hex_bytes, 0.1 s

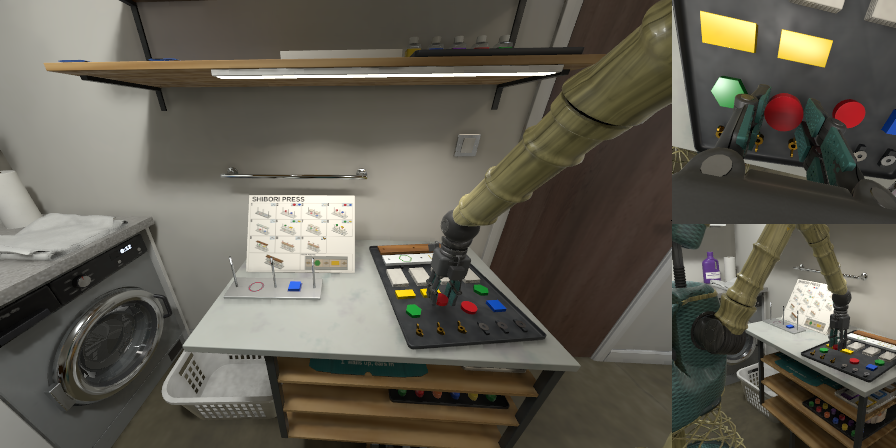R 311 474 513, -1 100 0, 100 1 -3, 42. Base. Camera 539, 0 42 91, 100 0 0

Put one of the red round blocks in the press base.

8316B5778800800800AA1800800800
